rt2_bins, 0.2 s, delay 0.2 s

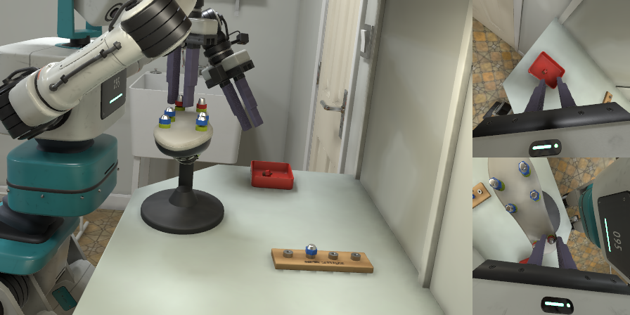R 295 -47 222, 0 0 -100, -87 49 0, 28. L 441 158 140, 50 -11 -86, 65 -61 45, 30. Base. Camera 461 -1227 450, -3 96 -28, 100 6 8

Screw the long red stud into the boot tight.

0 128 128 128 128 128 128 233 128 128 128 128 128 128 195 128 128 128
